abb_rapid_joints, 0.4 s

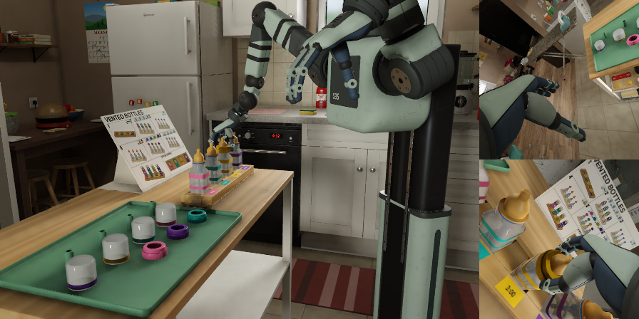R joints 149 41 -50 122 -24 22 -38, 333 -505 133, -1 0 -100, 90 -44 -1, 51, tips 10 4 104, 20 68 105, 5 68 105, -9 36 47. L joints 153 -8 -76 119 -69 -18 -21, 385 409 395, 0 0 -100, -100 0 0, 81, tips 13 10 103, 18 -89 104, 3 -90 105, -11 -90 102. Torso joints 792. Base. Camera 667 977 442, -25 -94 -23, -96 26 -1
T_ROB_R: MoveAbsJ [148.6,41.1,-50.3,122.3,-23.9,22.1,-37.9], vmax, fine, tool0;
T_ROB_R: g_MoveTo 50.6;
T_ROB_R: Set_thumb [10.1,4.4,104.0];
T_ROB_R: Set_index [19.8,67.6,105.2];
T_ROB_R: Set_middle [5.5,67.7,104.5];
T_ROB_R: Set_ring [-8.5,36.3,46.9];
T_ROB_L: MoveAbsJ [152.7,-7.6,-76.5,118.8,-68.9,-17.6,-21.3], vmax, fine, tool0;
T_ROB_L: g_MoveTo 80.6;
T_ROB_L: Set_thumb [12.6,10.3,103.3];
T_ROB_L: Set_index [17.7,-89.0,104.3];
T_ROB_L: Set_middle [3.4,-89.5,105.3];
T_ROB_L: Set_ring [-10.5,-90.1,102.1];
Set_torso [791.8];
Set_base [0.0,0.0,0.0];

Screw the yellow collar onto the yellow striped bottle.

T_ROB_R: MoveAbsJ [139.2,30.3,-30.6,125.8,14.5,28.9,24.6], vmax, fine, tool0;
T_ROB_R: g_MoveTo 36.1;
T_ROB_R: Set_thumb [17.3,29.7,101.1];
T_ROB_R: Set_index [19.1,59.5,104.4];
T_ROB_R: Set_middle [4.7,59.6,103.6];
T_ROB_R: Set_ring [-8.5,36.3,46.8];
T_ROB_L: MoveAbsJ [152.8,-7.8,-76.4,118.4,-69.0,-17.9,-20.8], vmax, fine, tool0;
Set_torso [790.0];
